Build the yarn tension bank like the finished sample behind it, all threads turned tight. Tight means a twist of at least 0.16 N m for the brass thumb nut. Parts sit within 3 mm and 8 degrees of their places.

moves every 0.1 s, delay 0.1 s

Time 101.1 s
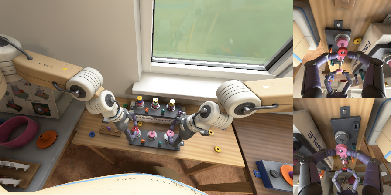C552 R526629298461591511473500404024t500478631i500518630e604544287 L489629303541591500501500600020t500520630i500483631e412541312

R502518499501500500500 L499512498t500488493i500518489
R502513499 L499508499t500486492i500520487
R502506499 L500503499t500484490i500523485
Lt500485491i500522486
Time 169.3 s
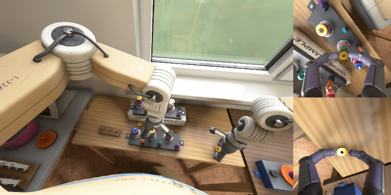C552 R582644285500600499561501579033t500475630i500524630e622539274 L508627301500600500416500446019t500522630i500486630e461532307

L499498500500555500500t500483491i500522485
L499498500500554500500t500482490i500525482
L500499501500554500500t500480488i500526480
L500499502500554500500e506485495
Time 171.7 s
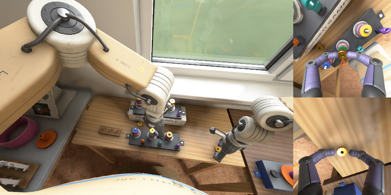C552 R582643285500600499561501579033t500475630i500524630e622539274 L507627301499600501555501417018t500519630i500484630e464524305

L502499498500551499500e504497497
L502499498500533499500
L501499498
hold
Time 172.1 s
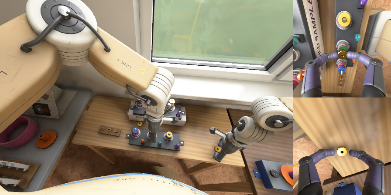C552 R582644285500600499561500579033t500475630i500524630e622539274 L507627301500600501492501400018t500519630i500484630e465522304

L501499498500500500500
hold
Lt500487492i500523485
L501499498500497499500t500495498i500509496
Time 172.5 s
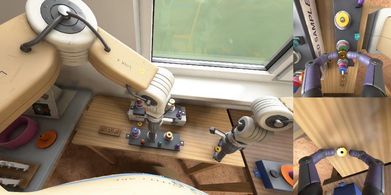C552 R582644285500600499561501579033t500475630i500524630e622539274 L507627301500600501490501401018t500519630i500484630e465522304

L501499498500491499500t500501500i500499500
L501499498500473500500t500503500i500497500
L500500498500456500500t500505500i500495500
L499500498500447499500t500505500i500494500
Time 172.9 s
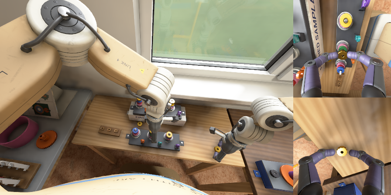C552 R582644285500600499561501579033t500475630i500524630e622539274 L508627301500600501507501400021t500520630i500482631e464523305

L498499499500445499500t500502500i500494499
L498499499500446500500i500496499
L499499499500446500500t500499501i500499500
L499499499500446500500t500499500i500501500
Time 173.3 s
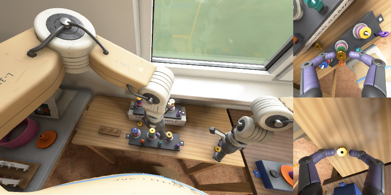C552 R582644285500600499561500579033t500475630i500524630e622539274 L508627301500600500576500435031t500524630i500476630e462529307

L499499499500446500500t500499500
L499499499501446500500e498507500
L499499498501445500500i500501500e500502499
L499498499501446500500e500500499
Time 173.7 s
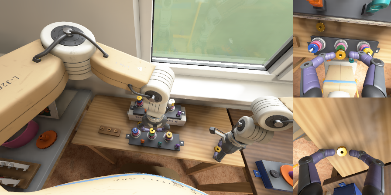C552 R582644285500600499561501579033t500475630i500524630e622539274 L508627301500600500600500509030t500523630i500476630e460534308

L499498499500445499500e500501501
L499499499500446499500e501497500
L499498499500446500500
L499499498500446500500e500501499
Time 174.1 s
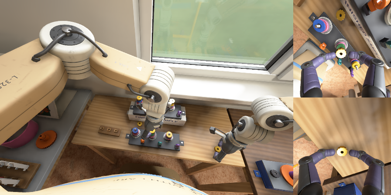C552 R582643285500600499561501579033t500475630i500524630e622539274 L508627301500600500563499578029t500523630i500477630e460533308

L499499499500446499500
L499499500500446500500e501499499
L499499499500446500500
L499499499500445500500e502497499
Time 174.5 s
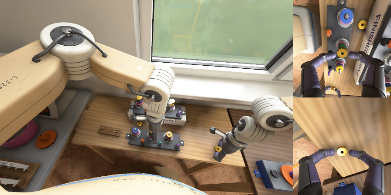C552 R582643285500600499561501579033t500475630i500524630e622539274 L508627301500600500488500599029t500523630i500477630e460534308

L499499499500445499500
L499498499500446500500e502500500
L499498499500445500500e501499499
L499499499500446499500e500498500
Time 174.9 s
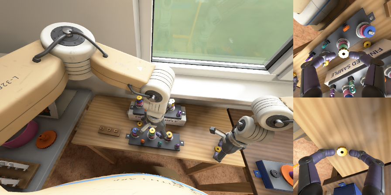C552 R582643285500600499561501579033t500475630i500524630e622539274 L508627301500600500420500560029t500524630i500477630e460534308

L499499499500446499500e500502501
L499499499500446500500t500499500e500500499
L499499499500446500500
L500498500501446500500e500501499
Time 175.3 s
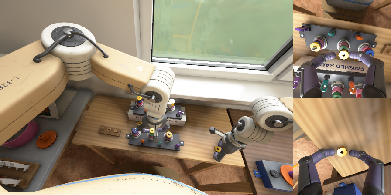C552 R582644285500600499562500579033t500475630i500524630e622540274 L508627301500600500403500475030t500524630i500477630e460535308

L499499499500450500500t500499500e501502500
L499499499500468499500
L499499499500488499500
L499499499500498500500
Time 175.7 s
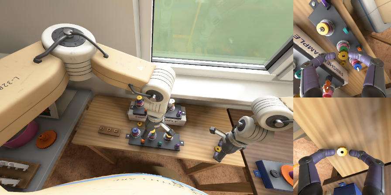C552 R582643285500600499561501579033t500475630i500524630e622539274 L508627301500600500433500426029t500523630i500477630e460535308

hold
hold
L499499499500503500500i500505500
L499499499500505500500t500501500
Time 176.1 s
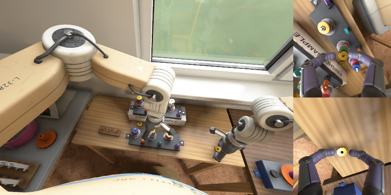C552 R582643285500600499561501579033t500475630i500524630e622539274 L508627301500600500433500426029t500523630i500477630e460535308

L499499499501504500500i500505500
Li500505500
Li500505500
L498498499500504500500i500505500
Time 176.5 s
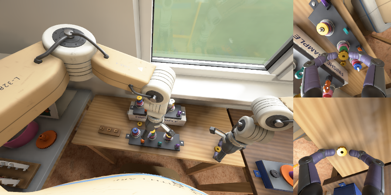C552 R582643285500600499561501579033t500475630i500524630e622539274 L508627301500600501430500429025t500524630i500483630e460535308

L498498499500522500500i500505500
L499499499500542500500t500495498i500505497e504489499
L499499499500552500500t500489495i500513492
L499499499500555500500t500484492i500520486
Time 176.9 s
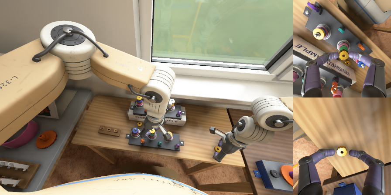C552 R582643285500600499561501579033t500475630i500524630e622539274 L508627301500600501411500454021t500524630i500486631e461532307

L499499499500554500500t500481490i500525482
L500499500500554500500t500481489i500526481e507485495
L500499501500555501500t500479489i500527480
L500499501500555500500e505492496
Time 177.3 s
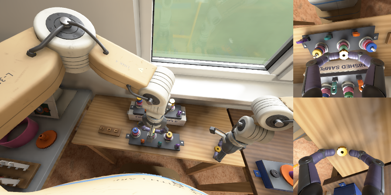C552 R582644285500600499562500579033t500475630i500524630e622539274 L508627301500600500405500532018t500522629i500487630e463527306

L501499502500553500500e500498500
L502499502500554500500e501503500
L502499502500554500500
L503500502500554499500e500500500
